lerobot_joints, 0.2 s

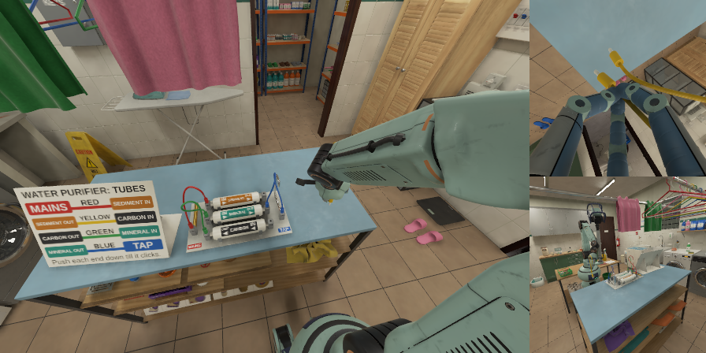R joints 0 -4 134 -51 35 96, 377 -110 217, 31 -44 -84, 48 -69 54, 0, tips 0 -4 147, 9 1 149, -7 4 149. Torso joints 294. Base. Head -12 46. Camera 50 194 687, 68 -14 -72, -20 -98 0
{"j1.pos": 0.0, "j2.pos": -4.2, "j3.pos": 134.0, "j4.pos": -50.9, "j5.pos": 34.5, "j6.pos": 95.7, "grip.pos": 0, "thumb_x.pos": 0.0, "thumb_y.pos": -4.3, "thumb_z.pos": 147.3, "index_x.pos": 8.6, "index_y.pos": 1.1, "index_z.pos": 149.1, "middle_x.pos": -6.7, "middle_y.pos": 3.9, "middle_z.pos": 148.8, "t1.pos": 293.9, "forward.pos": 0.0, "left.pos": 0.0, "turn_left.pos": 0.0, "pan.pos": -11.5, "tilt.pos": 45.8}

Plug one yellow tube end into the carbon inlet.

{"j1.pos": -4.8, "j2.pos": -5.8, "j3.pos": 134.5, "j4.pos": -49.6, "j5.pos": 39.5, "j6.pos": 100.0, "grip.pos": 14, "thumb_x.pos": 0.0, "thumb_y.pos": 13.0, "thumb_z.pos": 136.8, "index_x.pos": -17.8, "index_y.pos": -10.5, "index_z.pos": 131.0, "middle_x.pos": 17.5, "middle_y.pos": -9.9, "middle_z.pos": 131.5, "t1.pos": 293.9, "forward.pos": -0.1, "left.pos": 0.2, "turn_left.pos": 0.0, "pan.pos": -11.5, "tilt.pos": 45.8}
